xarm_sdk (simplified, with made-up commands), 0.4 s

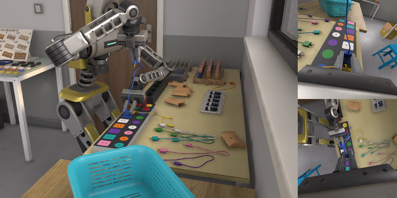R 368 -189 1067, -8 34 -94, 97 23 0, 11. L 298 -150 806, 21 -86 -47, -97 -23 -1, 22. Base. Camera 981 -1195 1320, -45 82 -34, 88 48 0
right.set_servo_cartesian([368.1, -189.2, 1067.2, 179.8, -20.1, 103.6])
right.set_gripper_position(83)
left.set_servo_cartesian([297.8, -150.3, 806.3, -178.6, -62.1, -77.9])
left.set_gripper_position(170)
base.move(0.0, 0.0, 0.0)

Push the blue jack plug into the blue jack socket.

right.set_servo_cartesian([369.3, -190.0, 1066.8, 179.9, -20.2, 103.6])
right.set_gripper_position(0)
left.set_servo_cartesian([297.8, -148.3, 787.5, -179.9, -59.5, -76.7])
left.set_gripper_position(0)
base.move(-0.1, -0.1, 0.0)
